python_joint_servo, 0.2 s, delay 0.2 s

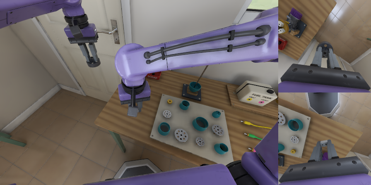R joints 156 17 58 116 -8 -81 86, 338 -20 106, 0 0 -100, -7 100 0, 21. L joints 148 9 32 65 12 -110 60, 554 146 210, 0 0 -100, 0 100 0, 21. Torso joints 563. Base. Head -7 50. Camera 127 -10 455, 64 -8 -77, -12 -99 0
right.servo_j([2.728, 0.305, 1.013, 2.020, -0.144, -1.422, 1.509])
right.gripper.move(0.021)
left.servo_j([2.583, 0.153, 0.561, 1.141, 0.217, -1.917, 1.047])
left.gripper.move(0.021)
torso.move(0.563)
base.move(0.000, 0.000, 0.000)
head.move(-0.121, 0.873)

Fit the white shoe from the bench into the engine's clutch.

right.servo_j([2.757, 0.255, 0.871, 1.767, 0.005, -1.588, 1.967])
right.gripper.move(0.000)
left.servo_j([2.584, 0.153, 0.561, 1.140, 0.218, -1.918, 1.048])
left.gripper.move(0.000)
